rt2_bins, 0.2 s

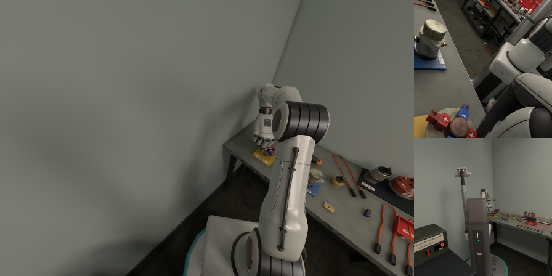R 560 -74 872, -3 -1 -100, -100 -6 3, 0, tips 21 51 176, 23 78 178, 9 64 89, -14 61 80, -31 59 72. Base. Camera 21 168 1484, 67 10 -73, 14 -99 0

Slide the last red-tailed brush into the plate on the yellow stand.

0 128 127 128 128 128 128 255 127 117 131 126 139 132 128 128 128 128 128 128 128 128 128 128 128 128
